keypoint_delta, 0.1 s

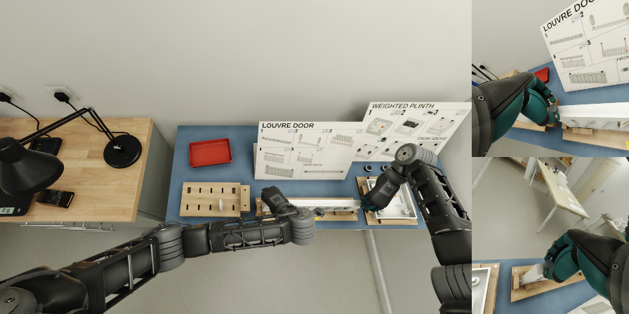R 481 753 141, 0 100 1, -57 1 -82, 15, tips 14 31 124, 23 61 125, 6 60 125, -10 43 57. L 132 755 143, 0 100 0, 47 0 -88, 22, tips 18 -27 125, 23 -65 126, 6 -63 125, -11 -43 56. Base. Head 16 67. Camera 1732, 0 92 39, 100 0 0

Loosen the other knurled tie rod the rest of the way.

R500500500492500488508500512t500511497i499496499m500494498r500499500 L500504500502500496498500504t498500500i501500500m500499501r500501505 B500500500
